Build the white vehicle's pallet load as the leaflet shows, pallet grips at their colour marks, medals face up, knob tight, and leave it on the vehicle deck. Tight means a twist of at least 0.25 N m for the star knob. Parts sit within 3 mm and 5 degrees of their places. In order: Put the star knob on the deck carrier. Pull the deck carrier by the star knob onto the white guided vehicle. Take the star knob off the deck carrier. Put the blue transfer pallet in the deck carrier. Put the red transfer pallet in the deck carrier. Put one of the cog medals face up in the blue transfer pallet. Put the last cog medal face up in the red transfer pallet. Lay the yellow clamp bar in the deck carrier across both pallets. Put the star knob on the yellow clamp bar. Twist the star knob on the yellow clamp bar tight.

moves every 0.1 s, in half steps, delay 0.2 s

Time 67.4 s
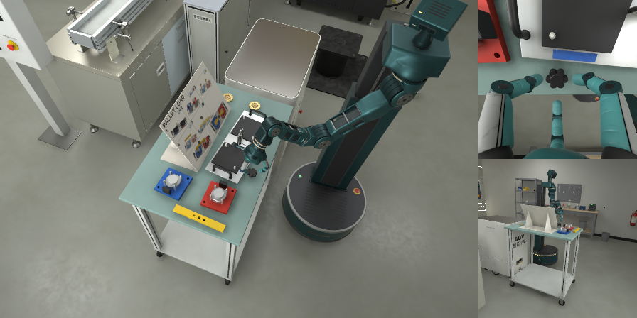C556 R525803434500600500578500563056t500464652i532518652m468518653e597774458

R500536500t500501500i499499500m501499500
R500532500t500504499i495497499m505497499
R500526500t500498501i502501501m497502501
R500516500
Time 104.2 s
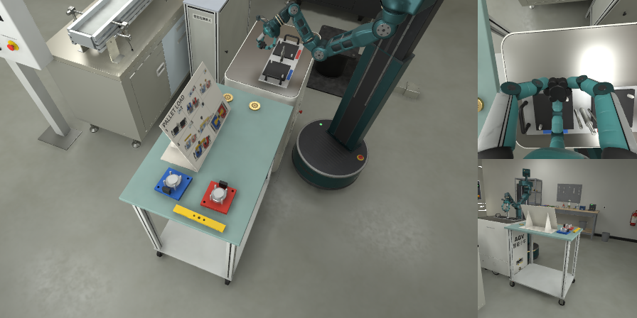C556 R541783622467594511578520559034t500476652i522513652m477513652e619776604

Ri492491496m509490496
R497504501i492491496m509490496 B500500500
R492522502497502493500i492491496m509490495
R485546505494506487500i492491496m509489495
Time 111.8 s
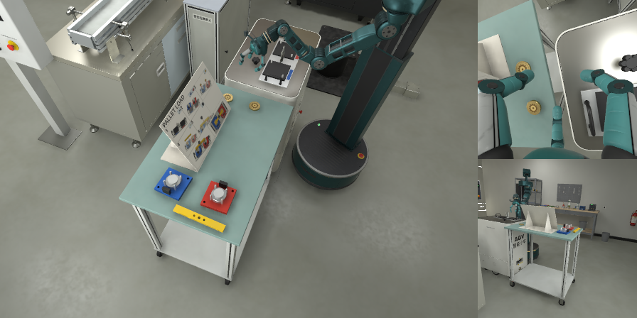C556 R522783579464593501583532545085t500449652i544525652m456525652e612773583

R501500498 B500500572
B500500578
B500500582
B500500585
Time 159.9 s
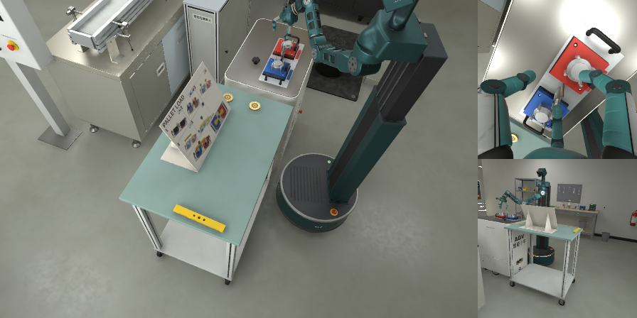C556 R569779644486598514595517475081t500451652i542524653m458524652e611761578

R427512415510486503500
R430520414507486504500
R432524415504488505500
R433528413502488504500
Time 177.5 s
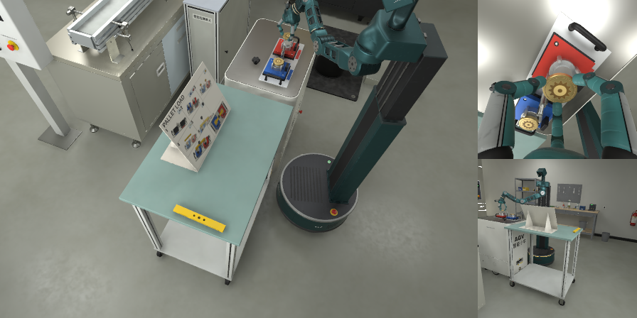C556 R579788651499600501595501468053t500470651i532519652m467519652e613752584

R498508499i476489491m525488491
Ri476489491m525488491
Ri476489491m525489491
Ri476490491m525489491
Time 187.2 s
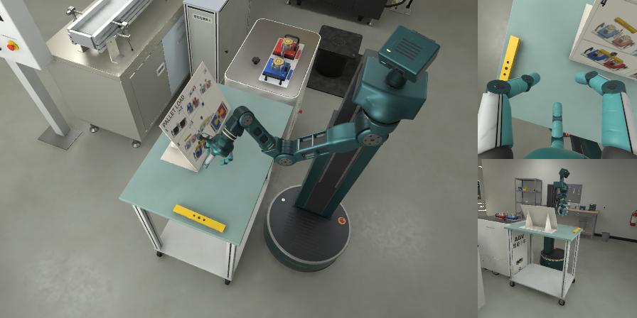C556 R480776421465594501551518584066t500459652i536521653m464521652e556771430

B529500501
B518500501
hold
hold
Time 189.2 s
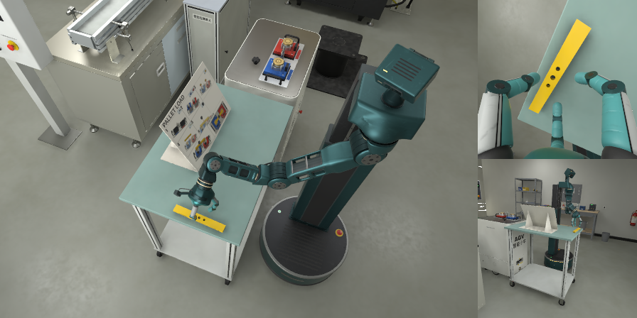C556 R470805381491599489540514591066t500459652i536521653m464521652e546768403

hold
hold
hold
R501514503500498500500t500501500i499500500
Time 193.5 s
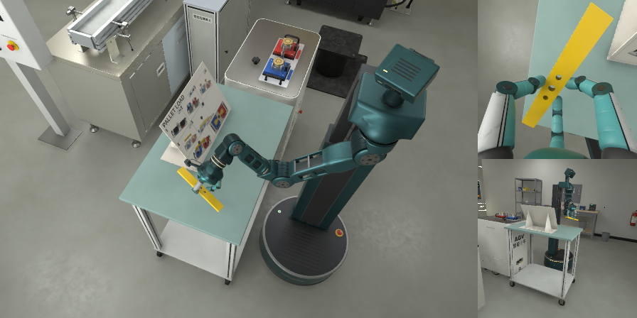C556 R473784397468595497560523577035t500469653i520511651m480512650e552775409

R501490505500504500500
R500498500
hold
hold
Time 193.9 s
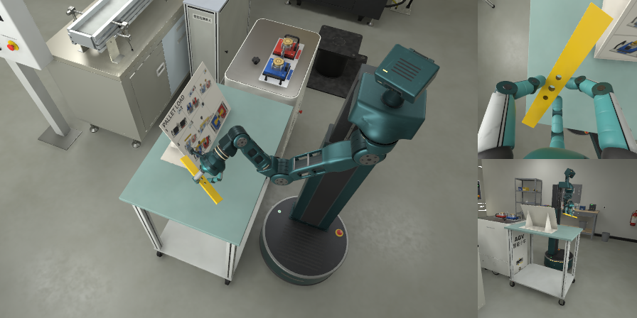C556 R474776404465594499567526570035t500469653i520511651m480512650e551774411

B495500500
B485500500
B473500499
B463500499
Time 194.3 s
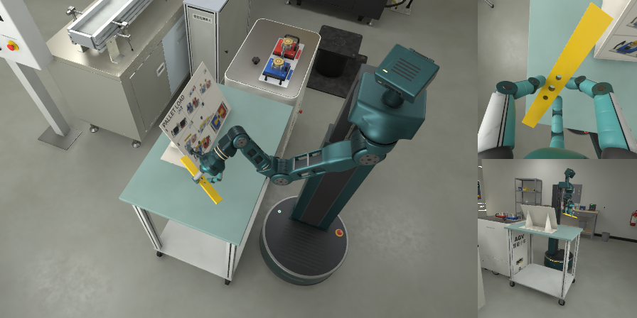C556 R474776404465594500567525570035t500469653i520511651m480512650e551774411

B454500498
B445500498
B438500498
B433500498
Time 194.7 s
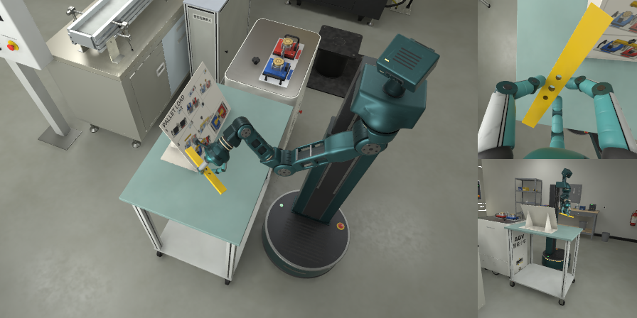C556 R478776414465594500567525570035t500469653i520511651m480512650e556774424

B430500497
B429500497
B428500497
B430500497
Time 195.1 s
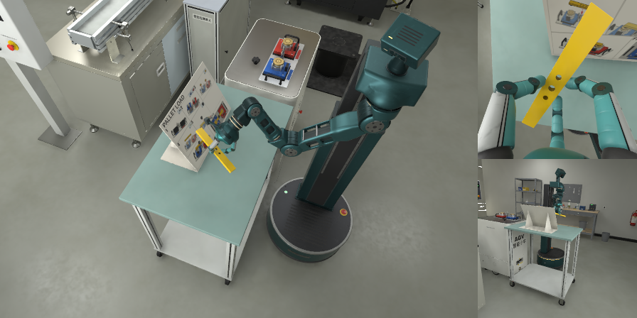C556 R487776439465594500568525569035t500469653i520511651m480512650e565774449

B433500497
B440500498
B447500498
B455500499
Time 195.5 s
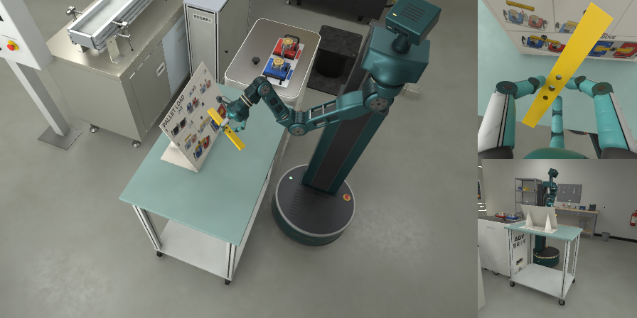C556 R497776468465594500568525569035t500469653i520511651m480512650e576774477

B465500499
B476500499
B487500500
B495500498
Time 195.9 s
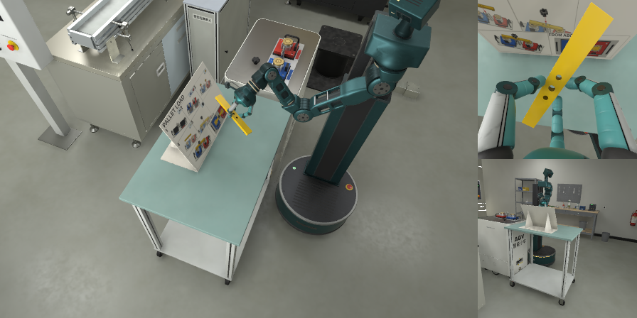C556 R505776490465594500569525568035t500469653i520511651m480512650e582774495

B500500492
B501500483
B500500472
R501498505 B500500462
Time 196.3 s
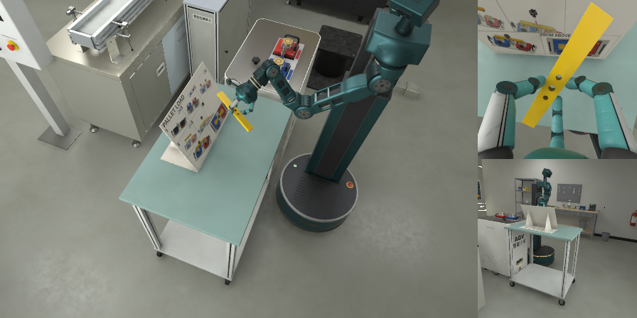C556 R506776494465594500569525568035t500469653i520511651m480512650e584774499

B500500453
B500500445
R500498500 B500500437
B500500430
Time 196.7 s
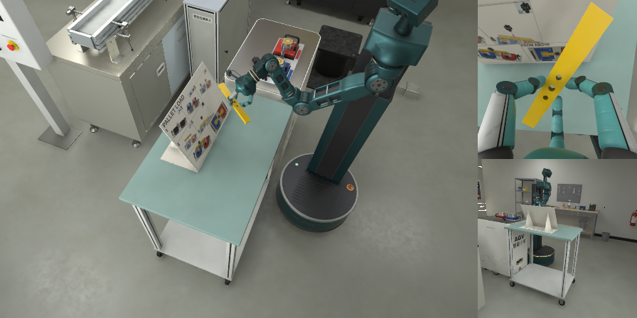C556 R505776509466594504576525560034t500469653i520511651m480512650e583774506

B500500425
B500500421
R502498501 B500500417
B500500414
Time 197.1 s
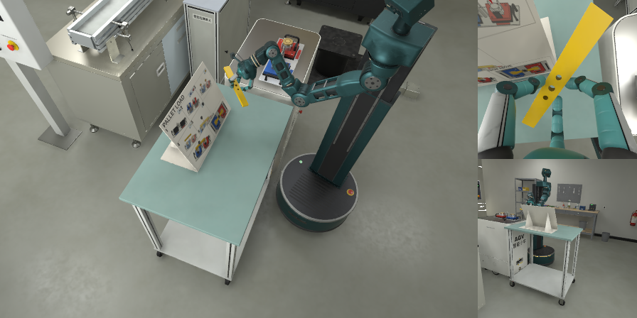C556 R507776533467594510584525547034t500469653i520511651m480512650e584773519

B500500413
B500500414
B500500414
B500500417
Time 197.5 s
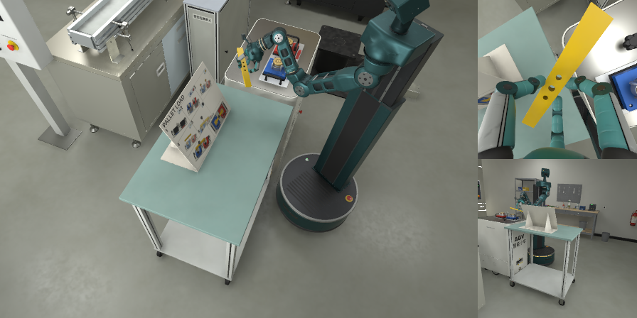C556 R517776567470594517593525526034t500469653i520511651m480512650e589773535

B500500420
B500500425
B500500431
B500500438
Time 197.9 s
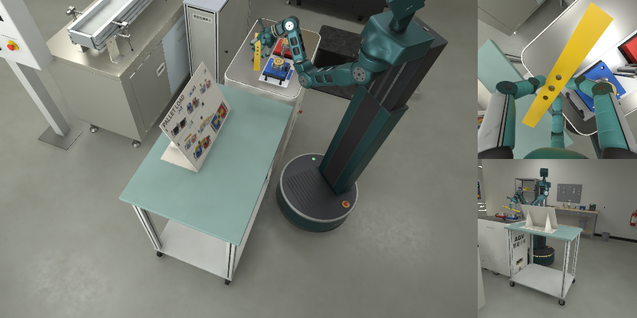C556 R538776601476594524597525500034t500469653i520511651m480512650e597773550

B499500445
B499500454
R499498497 B500500462
B500500472
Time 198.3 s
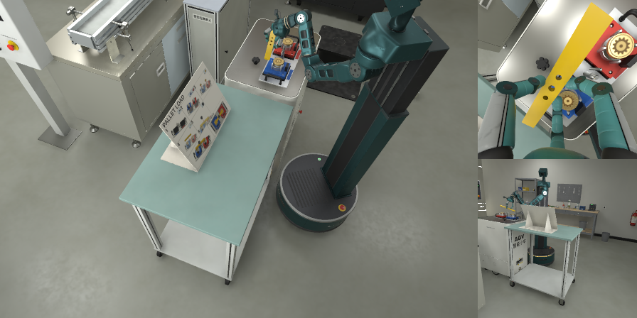C556 R557776620480594528595525483034t500469653i520511651m480512650e606773559

R498498496 B500500482
R498498496
hold
hold
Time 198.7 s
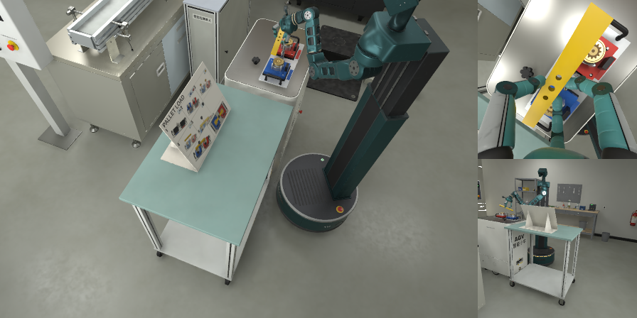C556 R567776628483594530593525475034t500469653i520511651m480512650e610774563

hold
hold
R507502500496502500500
R515506502489502498500
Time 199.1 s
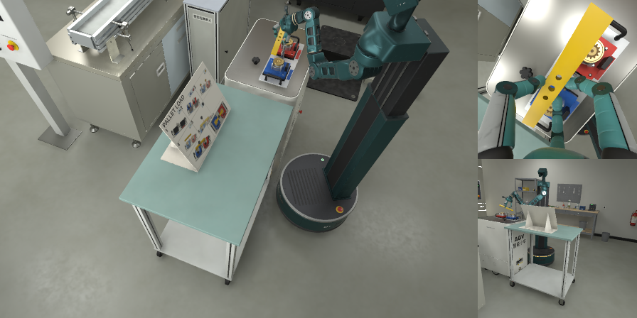C556 R567776628483594530593525474034t500469653i520511651m480512650e610774563

R523512504480504498500
R527514505476504497500
R527516505474504496500
R523518504477502496500
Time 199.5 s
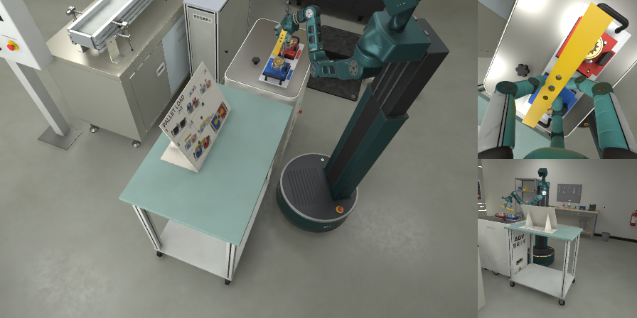C556 R570778628485596521593521470034t500469653i520511651m480512650e611772565

R514518504481502496500
R511520502487502499500
R504516500
R503514499
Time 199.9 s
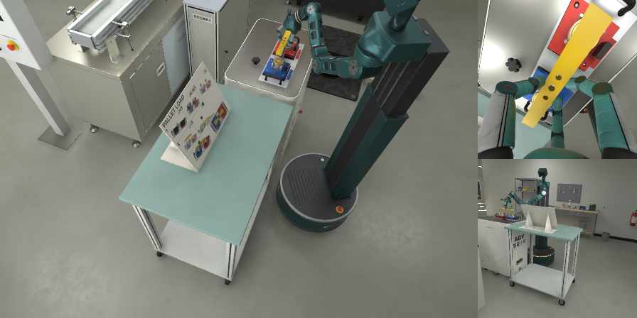C556 R574782628487599506593514466034t500469653i520511651m480512650e613769569

hold
hold
R500498500
hold
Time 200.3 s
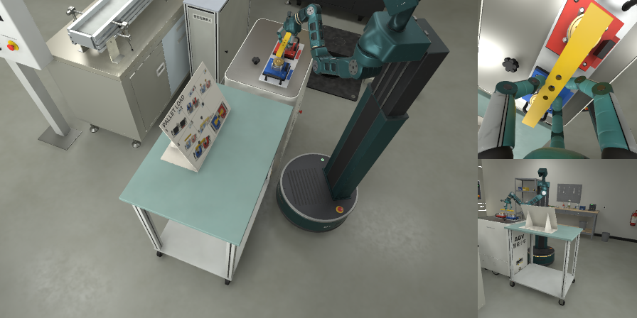C556 R575785629487599505593514465034t500469653i520511651m480512650e614769569

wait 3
R503498499
R503498499498500499500
hold
R500498500500500500500
hold
R501498498
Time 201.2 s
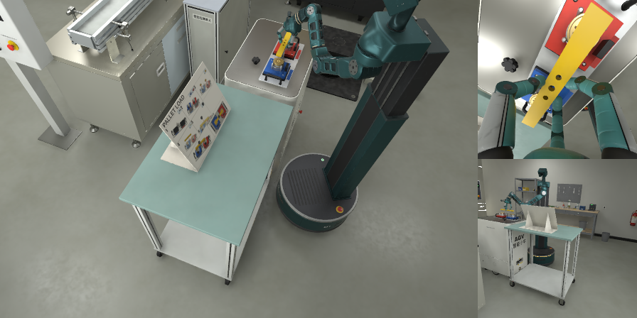C556 R575785629487599504593513465034t500469653i520511651m480512650e614769569

R504500498
R507504497
R507506497
R504508498
R503510499
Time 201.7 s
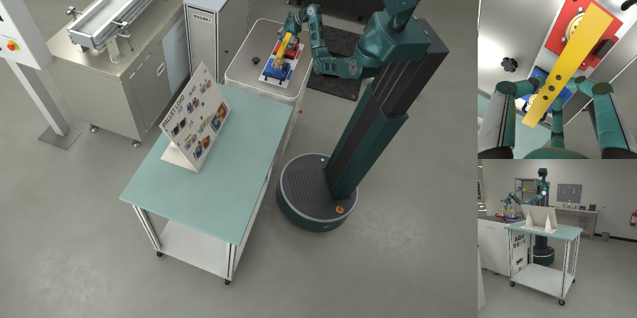C556 R575785628487599505593514465034t500469653i520511651m480512650e615770568

R501510498
R500510500
R500510500
R501512498
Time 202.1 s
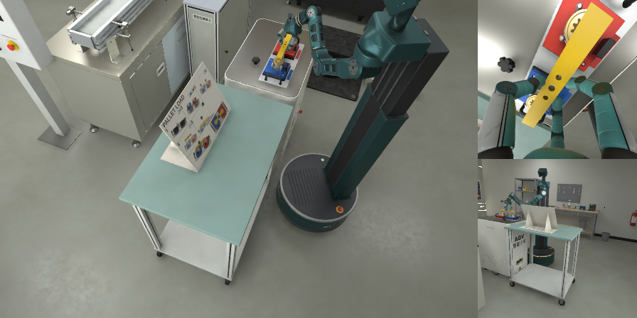C556 R576787628487599505593514466034t500469653i520511651m480512650e615771568

R500516500500502500500
R500498500
R500494500498500499500
hold
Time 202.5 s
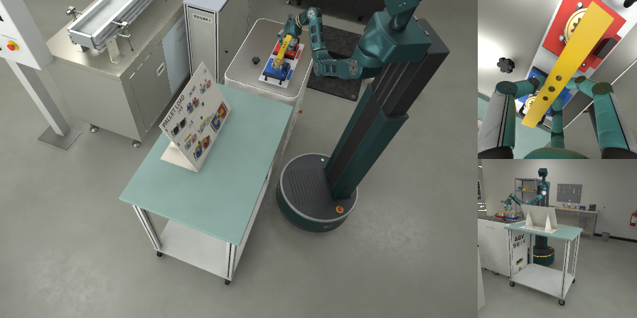C556 R576789628487599506593515465034t500470653i520511650m480511650e615772567

hold
hold
hold
R500490500
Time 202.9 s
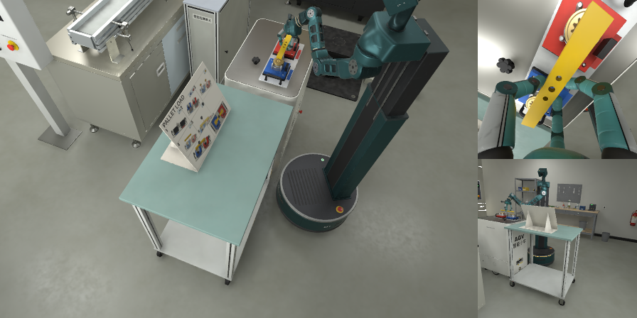C556 R576788628487599505593514465034t500469653i520511650m480511650e615771567

R500484500
R500480500
R501482498
R501486498
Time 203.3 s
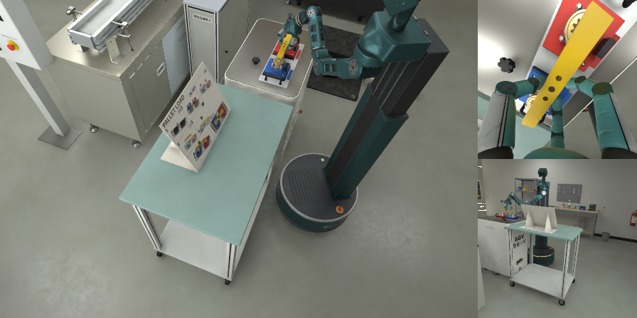C556 R576787628487599505593514465034t500469653i520511650m480511650e615771568

hold
hold
hold
hold
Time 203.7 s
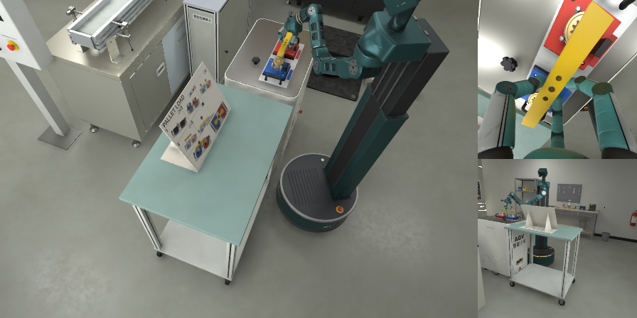C556 R576784628487599505593514465034t500469653i520511650m480511650e615769569

R500500500
R498504499498500499500
R496508500
R496510500
R498510499
R501510498
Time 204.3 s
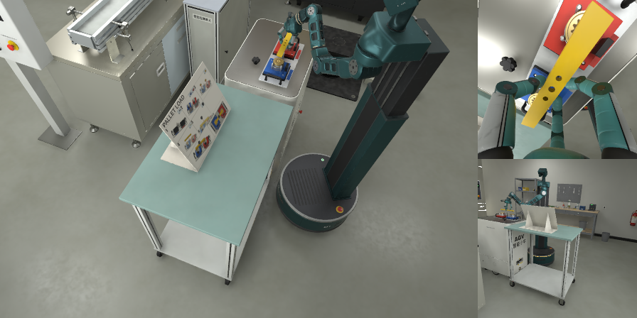C556 R576785628488599504593513465034t500469653i520511650m480511650e615769569

R501508498
R500508500
R500510500
R500510500
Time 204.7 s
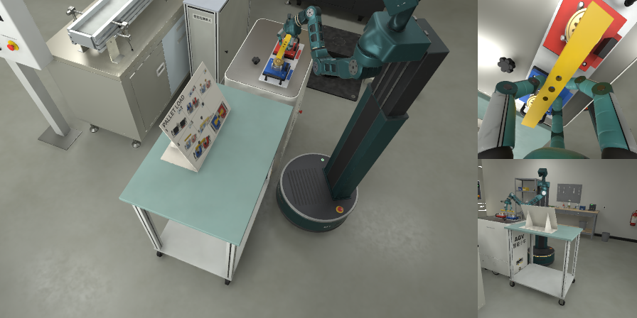C556 R576788628488599504593513465034t500469653i520511650m480511650e615771568

R501510498
R501510498
R501510498
R501510498
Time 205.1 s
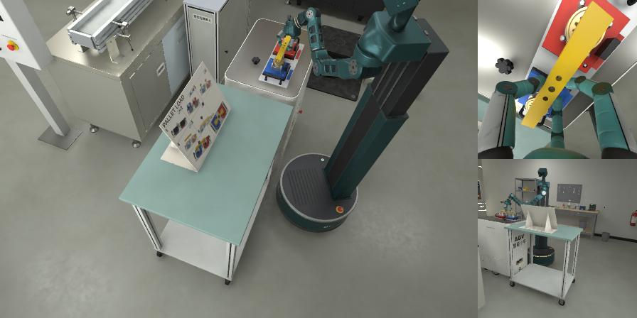C556 R575790628488599504593513465034t500469653i520511650m480511650e615771567

R501510498
R500510500
R500510500
R499508497
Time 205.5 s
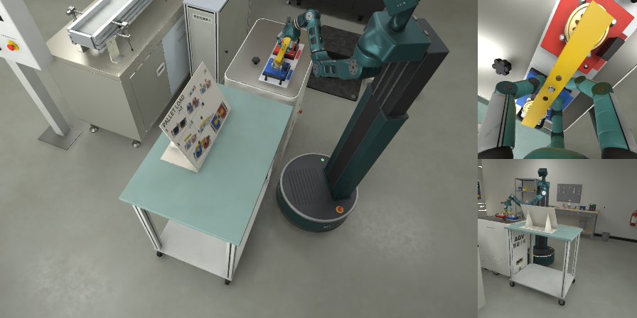C556 R576793628488599504593513465034t500469653i519511650m480511650e615773566

R499508497
R501510498
R501510498
R500496500i497497499
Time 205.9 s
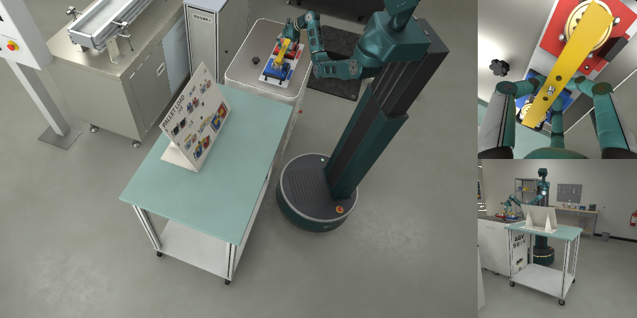C556 R576794628488599504593513465034t500469653i519511650m480511650e615773565

hold
Rm503497499
Ri497497498m503497498
Ri497497498m503496498
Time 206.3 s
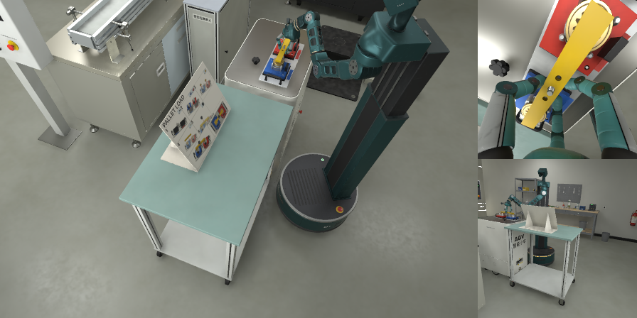C556 R576795628488599504593513465033t500469653i519511650m481511650e615773565

Ri497497498m503496498
R501500498t500507498i498498499m502498499
Rt500502500i499500500m500499500
Rt500499500i501500500m499500500
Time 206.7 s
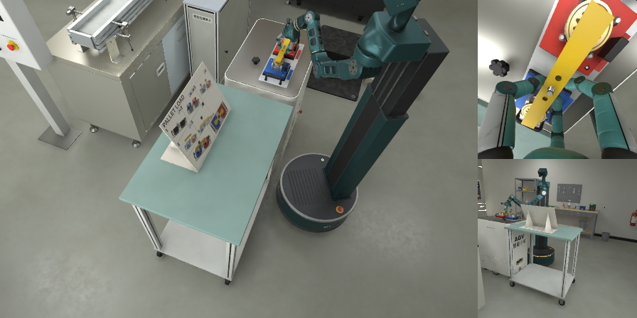C556 R575795628488599504593513465033t500469653i519511650m481511650e615773565

Rt500499499i502501500m498501500
R498498499t500499499i502501500m498501500
Rt500498499i503502500m497502500
Rt500494500i509505501m491505501
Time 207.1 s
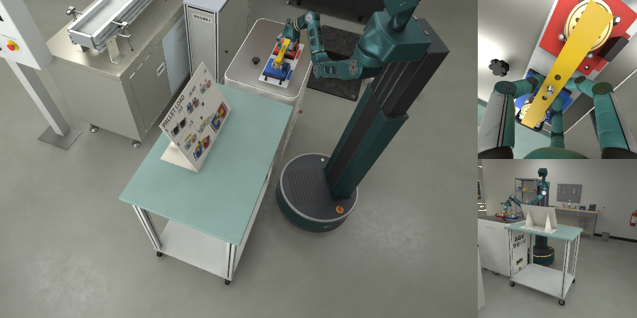C556 R576795628488599504593513465036t500466653i519511650m480511650e616773565

Rt500496500i512507502m489506502
Rt500499500i509505502
Rm496503501
hold
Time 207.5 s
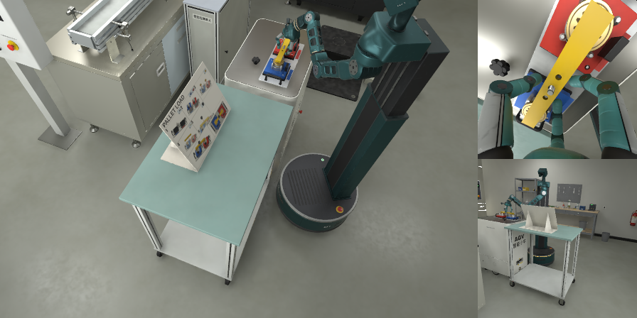C556 R575795628487599504593513465053t500462653i529517651m471517651e615773565

Rt500501500
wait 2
R502480501
R499458502
R489440503504502500500
R473440502512504500500
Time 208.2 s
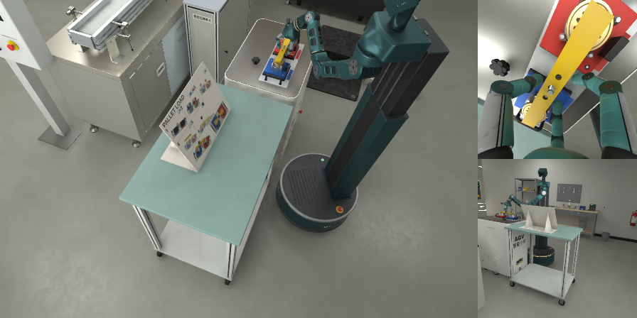C556 R575794628487599504593513465056t500464653i531518652m469518652e615773566

R442456503520506502500
R416482501521508503500
R403518496515510502500
R404544489506510501500
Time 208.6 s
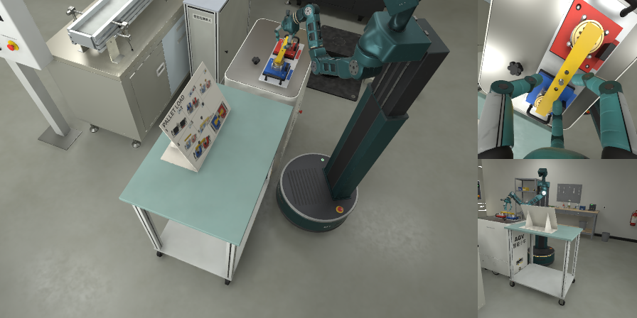C556 R572783629487599510592515464055t500464653i531518652m469518652e611769567

R410560486494512499500
R415564487485512494500
R422562486479510488500
R431556487479510485500
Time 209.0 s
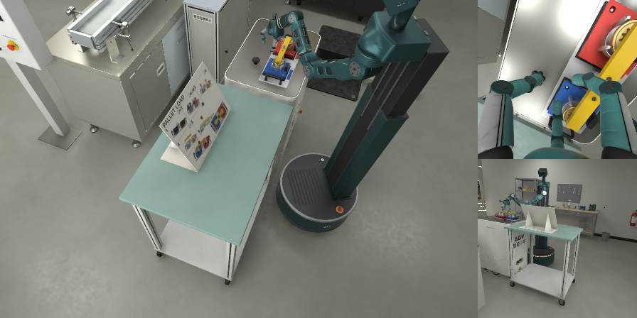C556 R551789628488598517589518458056t500464653i531518652m469518652e601770562

R449540488482508487500
R467526492487506490500
R486512496
R497504498498500499500
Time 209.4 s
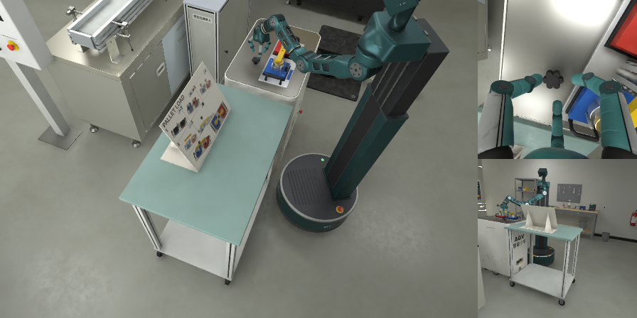C556 R537800625498600503587503450056t500464653i531518652m469518652e591761563

hold
hold
hold
hold
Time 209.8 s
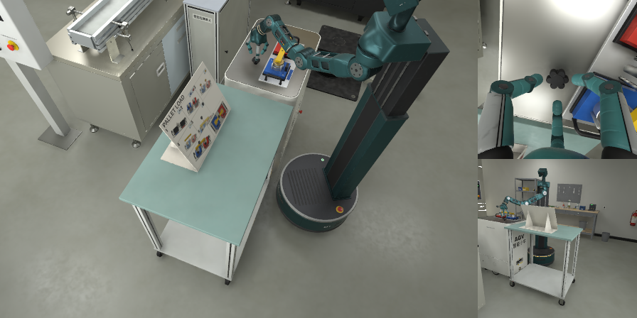C556 R535802625500600500586500449056t500464653i531518652m469518652e589758564

R500500500
R499500502
hold
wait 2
R500514500t500502500i499499500m501500500
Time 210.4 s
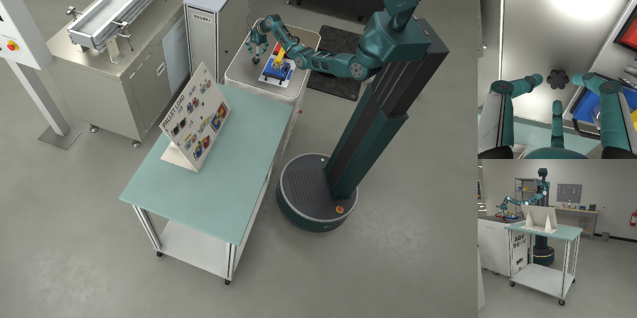C556 R535802625500600500586500449056t500464653i531518652m469518652e589758564

R499528497500498500500t500506499i494496499m506497499
R500536496t500501500i499499500m501500500
R499534497t500505499i494496499m506497499
R500532500t500498501i502501501m498501501
R500526500t500499500
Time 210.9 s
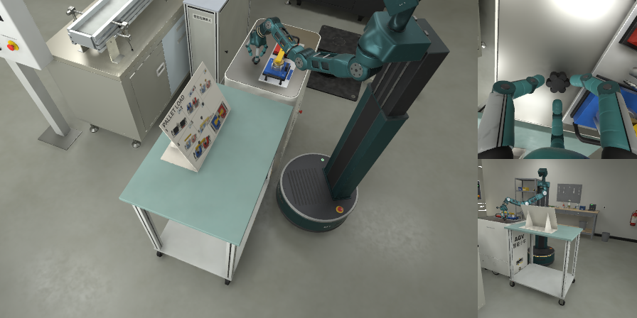C556 R535807625500600500587500450048t500467652i528516652m472516652e589759564

R500516500
R500506500t500499500
hold
Rt500502500i497498500m502499500
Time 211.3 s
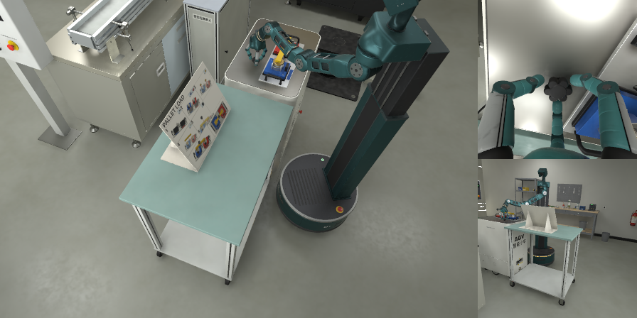C556 R535812625500600500587500450051t500466652i529517653m471517652e590760563

Rt500508500i492495500m507496500
Rt500504500i498499500m503498500
Rt500505499i494497498m506496498
Rt500502500i497498500m502499500
Rt500505500i496497500m504498500
